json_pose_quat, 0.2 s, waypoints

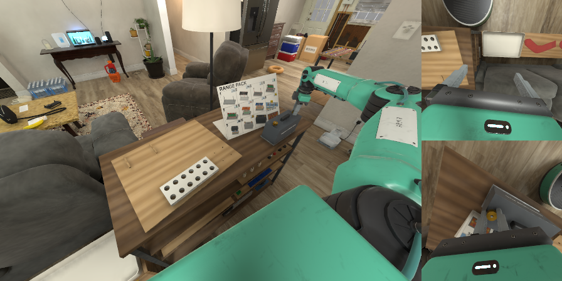R 527 -794 130, 0 1 -100, -74 68 1, 22. L 405 348 367, 0 0 -100, 0 100 0, 110. Base. Head -28 45. Camera 126 -39 602, 63 -33 -71, -46 -89 0
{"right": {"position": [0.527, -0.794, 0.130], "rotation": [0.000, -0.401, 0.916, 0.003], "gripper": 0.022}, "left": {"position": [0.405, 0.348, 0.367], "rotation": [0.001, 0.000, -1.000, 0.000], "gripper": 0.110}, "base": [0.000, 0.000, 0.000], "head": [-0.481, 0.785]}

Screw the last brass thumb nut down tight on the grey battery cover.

{"right": {"position": [0.528, -0.794, 0.131], "rotation": [0.001, -0.394, 0.919, 0.004], "gripper": 0.014}, "left": {"position": [0.405, 0.349, 0.367], "rotation": [0.001, 0.000, -1.000, 0.001]}, "base": [0.000, 0.001, 0.000], "head": [-0.479, 0.785]}
